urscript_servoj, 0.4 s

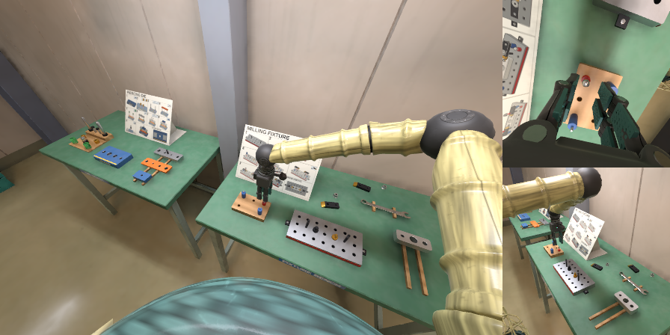R joints 99 16 62 103 -86 -64 4, 655 88 959, -1 -1 -100, -99 17 1, 34. Torso joints 792. Base. Camera 130 20 1644, 69 17 -70, 24 -97 0
servoj([1.7280, 0.2816, 1.0842, 1.7994, -1.5077, -1.1141, 0.0657])
rq_move(177)
set_torso([0.792])
set_base([0.000, 0.000, 0.0000])

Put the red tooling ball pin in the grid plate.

servoj([1.7191, 0.2774, 1.0719, 1.7962, -1.5223, -1.0959, 0.0714])
set_base([0.000, 0.000, 0.0002])
